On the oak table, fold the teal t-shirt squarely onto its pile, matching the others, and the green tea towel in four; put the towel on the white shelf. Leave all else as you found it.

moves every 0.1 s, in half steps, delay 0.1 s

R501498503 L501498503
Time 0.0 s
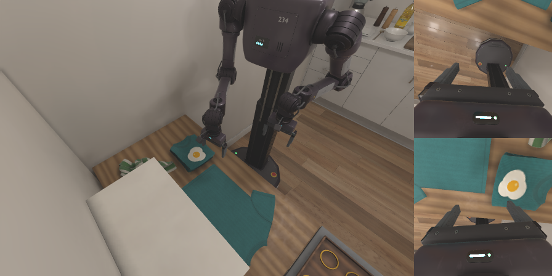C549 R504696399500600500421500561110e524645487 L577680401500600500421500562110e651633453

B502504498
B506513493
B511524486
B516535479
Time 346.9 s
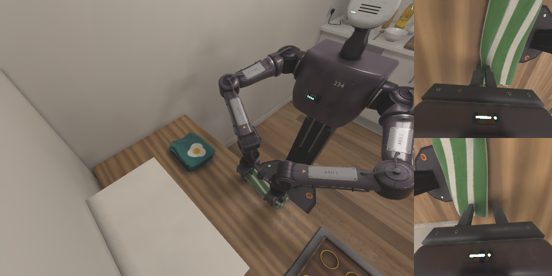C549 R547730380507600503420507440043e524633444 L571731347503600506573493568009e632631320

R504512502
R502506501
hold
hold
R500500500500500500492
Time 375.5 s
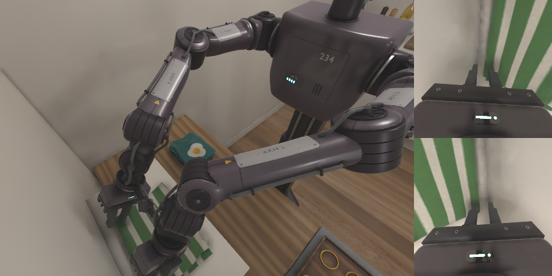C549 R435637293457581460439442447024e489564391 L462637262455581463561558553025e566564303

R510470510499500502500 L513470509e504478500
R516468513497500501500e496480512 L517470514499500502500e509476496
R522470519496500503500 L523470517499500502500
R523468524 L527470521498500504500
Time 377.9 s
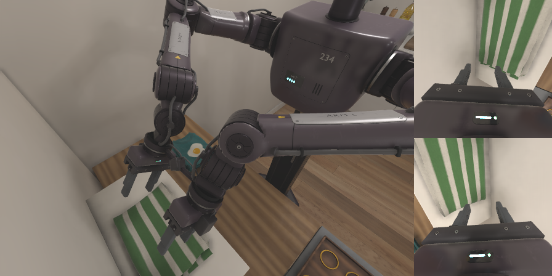C549 R453619308453577457442436449067e482550410 L480619277451577460559564550063e585547292

R550488538 L550488538
R552490542499500502509 L553492540499500502513
R556494544 L556494544
R558494545499500502507 L558494545497500501506
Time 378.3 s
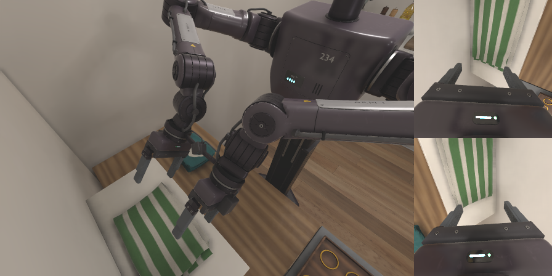C549 R464617317452576456442435450097e481547417 L491617285449576459558565550098e592543289

R558494545e500490516 L558494545
R558498548499500502504e502488513 L558496548500500500505e519488499
R560498548e501490510 L561498547499498502500e516486500
R563498548499500502500e506482506 L565500549e514490499
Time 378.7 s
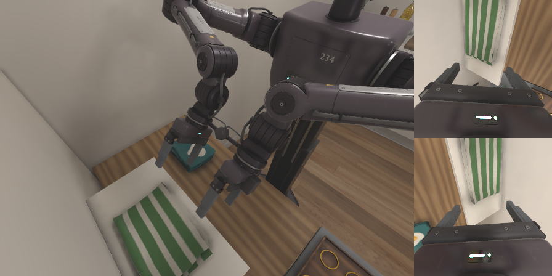C549 R477617327451575455443434451108e481545422 L504616295449575458557566549109e598541287

R565498549e516462500 L565498551499500502500e513490500
R554500543e520460497 L552498542
R529498522 L527498521
R507500504500500500500
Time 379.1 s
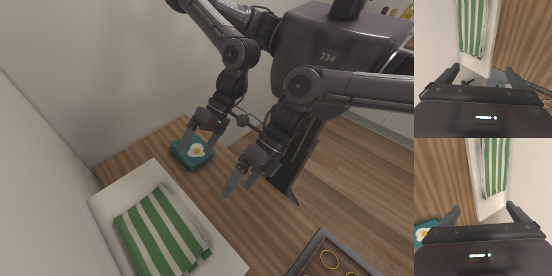C549 R489616336451574455444433451108e483537423 L516616305448574457556567549109e602538287

hold
hold
hold
R479504493506500494471
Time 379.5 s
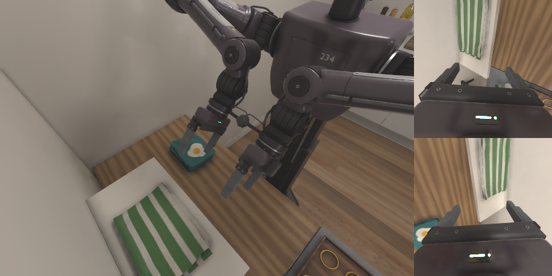C549 R488617336451574455444433451108e484537423 L516617304448574458556567549109e602538287

R454510480511500488460
R444516477515502485460
R444518477515502485460
R451518478512500486460e498510483
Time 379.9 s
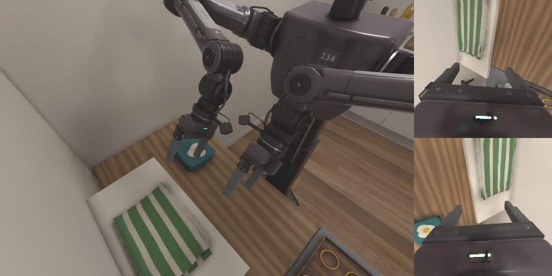C549 R478620332457582462438443446093e482540423 L516616305448574457556567549109e602538288

R458520482512500486460
R465520485514500487460
R473522487514500487460
R474524488512500486460
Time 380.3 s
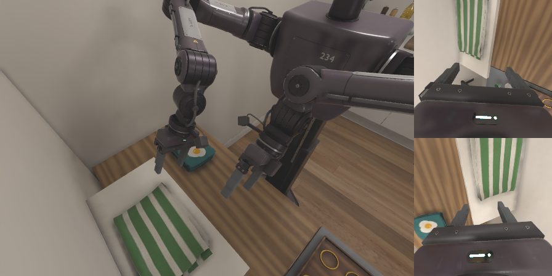C549 R469625327467590472432456441060e482543419 L516616305448574458556567549109e601537288

R473528490509500487460
R475532491508500489471
R480534491509500491484
R485532494509500491500
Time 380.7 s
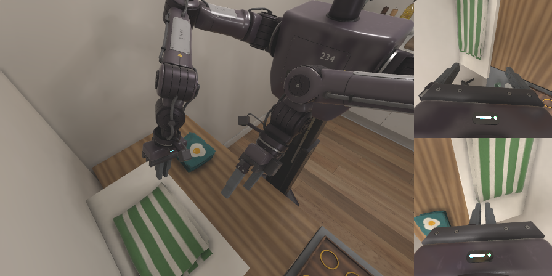C549 R462632324476595479429468438006e482547412 L516616305448574458556567549109e601537288

R492532498508500489500
R498530499
R502530501
R501530503
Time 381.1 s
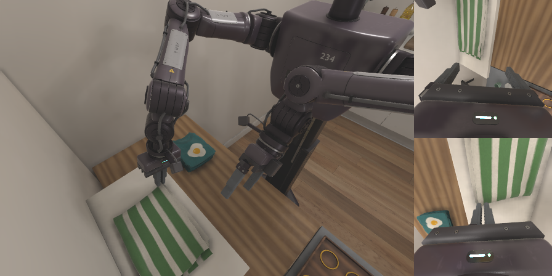C549 R460639323482597484427476436006e483551406 L516616305448574458556567549109e601537288

R501528503
R501520503
R502514501
hold
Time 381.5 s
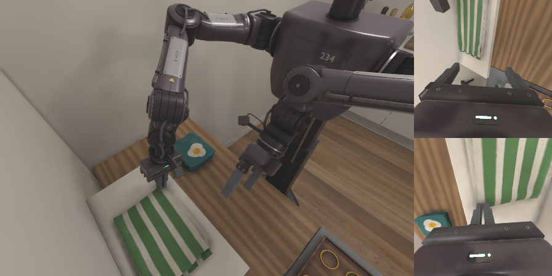C549 R460645323482597483427475436006e482554406 L516616305448574458556567549109e602537288

hold
R503498504
hold
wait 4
R500500500
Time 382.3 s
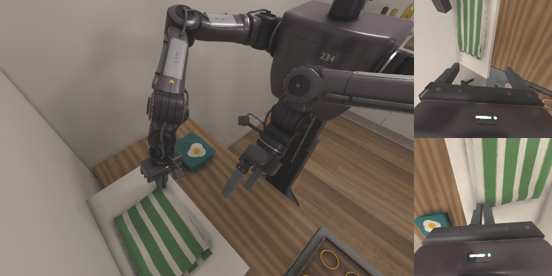C549 R460645323482597483427475436006e482555406 L516616305448574458556567549109e601537288

hold
hold
hold
R503484504e507488492
R503470504
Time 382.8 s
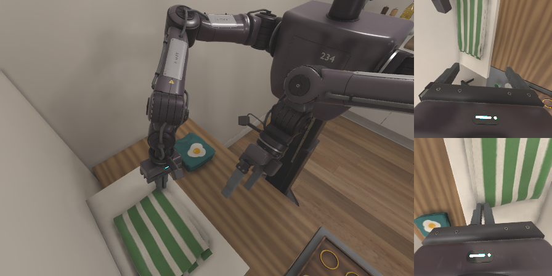C549 R460646323482597483427475436006e482555405 L516616305448574458556567549109e601537288

R504464502
R505466503
R504464502
R504464505500500500508
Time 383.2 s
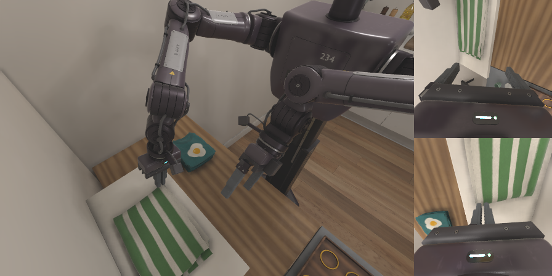C549 R460639323482597483427475436006e483551406 L516616305448574458556567549109e602538288

R508462507497500505500
R515460510493500510526
R522456514490500510500
R527456517490502510540
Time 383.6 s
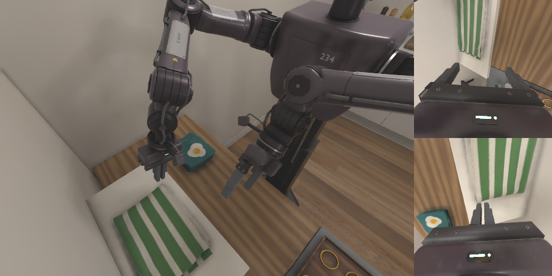C549 R462631324478596481428471437006e483547410 L516616304448574458556567549109e602538288

R532462520491500513538
R534470521491500513538
R532478520490500510500
R533484518490500510524e501486523
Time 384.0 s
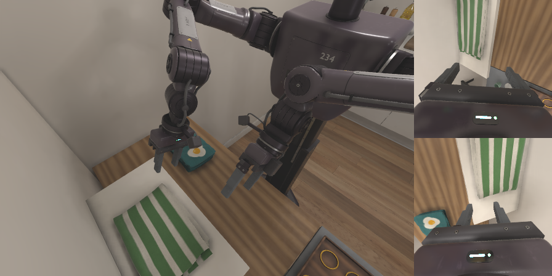C549 R468622328469591474431459440056e482543418 L516616305448574458556567549109e602538288

R537488520490500510500
R540488524490500510516
R540490526490498510500
R543492526489498512516
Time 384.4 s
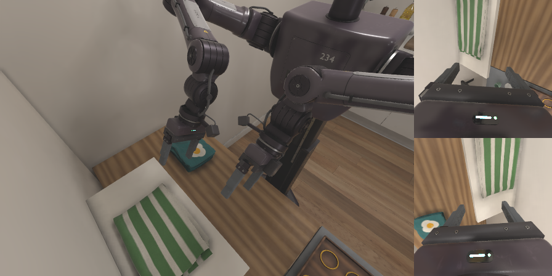C549 R476620332462586466435449444094e482540424 L516616305448574458556567549109e602538288

R545494526489500512500
R543496526490500510500
R528498515
hold
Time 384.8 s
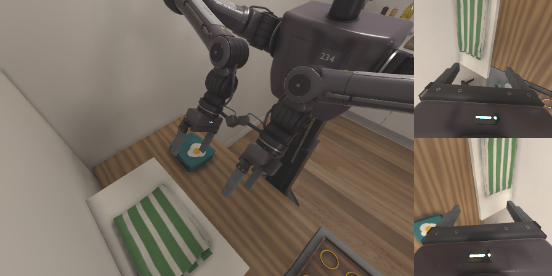C549 R485618338455579459440439448110e482539427 L516616305448574458556567549109e602538288

hold
hold
hold
hold
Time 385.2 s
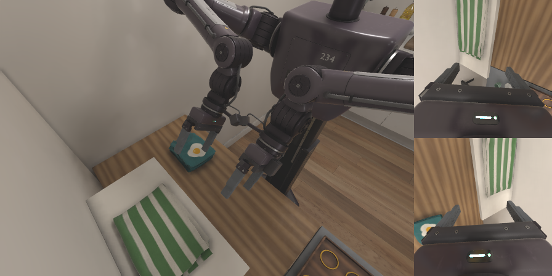C549 R486618338455579458440439448110e482539427 L516616305448574458556567549109e602538288

hold
hold
R504498502
hold
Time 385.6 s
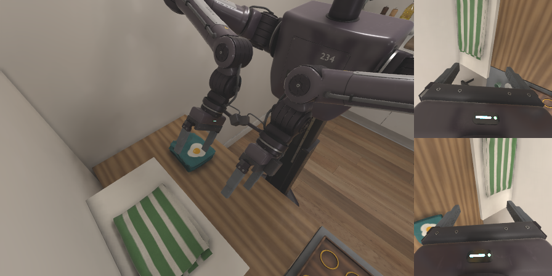C549 R486618338455579458440439448110e482539427 L516616305448574458556567549109e602538288

hold
hold
hold
hold
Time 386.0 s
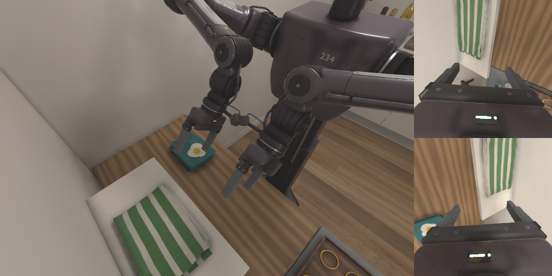C549 R486618338455579459440439448110e482539427 L516616305448574458556567549109e602538288

hold
hold
hold
hold
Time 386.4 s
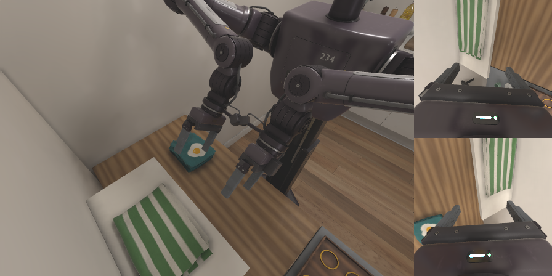C549 R486618338455579459440439448110e482539427 L516616305448574458556567549109e602538288

done
